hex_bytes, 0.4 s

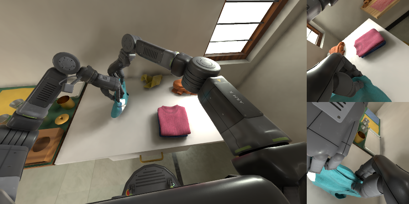R -188 375 451, 1 100 0, -100 1 -3, 2, tips 16 37 125, 22 55 126, 3 54 126, -12 49 122, -27 49 109. L -172 374 324, 6 100 1, -99 6 -13, 0, tips 13 -37 124, 22 -52 126, 1 -52 127, -13 -48 122, -28 -49 109. Base. Head -8 48. Camera 1377, 1 77 64, 100 -1 0

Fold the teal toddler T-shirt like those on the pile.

9005B27248877F8840FFF8008008008008008008008008008008008008008008009335F87408B77FA844FFF800800800800800800800800800800800800800800800800800800800800
